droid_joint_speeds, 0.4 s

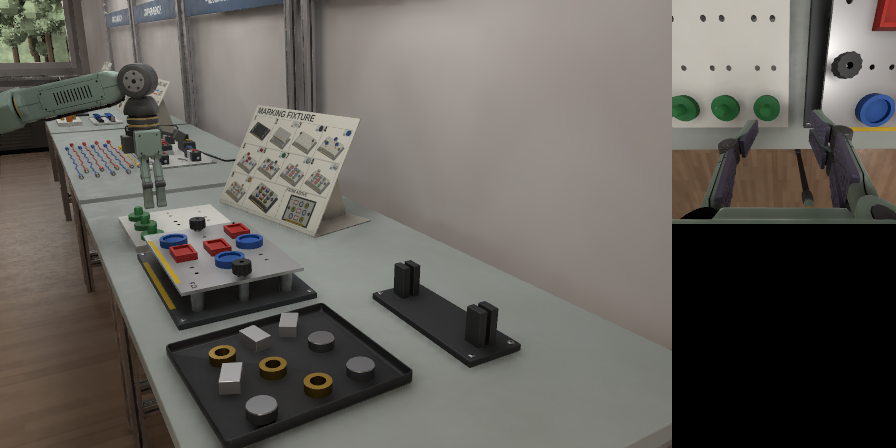R joints -83 106 70 112 67 102 -24, 609 163 982, 0 -1 -100, -18 -98 1, 65. Torso joints 614. Base. Camera 179 -1015 1305, 59 74 -31, 78 -63 0

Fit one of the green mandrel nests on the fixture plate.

[-0.09, -0.06, 0.20, -0.02, 0.14, -0.14, 0.19, 0.46, 0.002, 0.000, 0.000, 0.000]
